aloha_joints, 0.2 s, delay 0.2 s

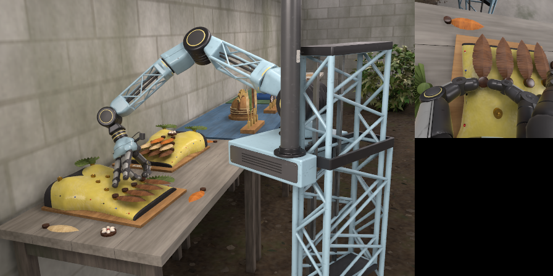R joints -4 65 44 85 -24 78 -67, 552 354 868, -58 -14 -80, -44 88 17, 16, tips 0 -22 158, 30 126 155, 0 17 161, -30 125 157. Torso joints 530. Base. Camera -791 1042 1399, 77 -58 -25, -61 -79 -4
[-0.069, 1.133, 0.764, 1.489, -0.417, 1.364, -1.168, 0.11, 0.000, -0.022, 0.158, 0.030, 0.126, 0.155, 0.000, 0.017, 0.161, -0.030, 0.125, 0.157, 0.530, 0.000, 0.000, 0.000]

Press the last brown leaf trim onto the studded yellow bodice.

[-0.067, 1.126, 0.766, 1.491, -0.414, 1.370, -1.167, 0.01, 0.000, -0.020, 0.156, 0.030, 0.125, 0.156, 0.000, 0.013, 0.160, -0.030, 0.127, 0.155, 0.531, 0.000, 0.000, 0.000]
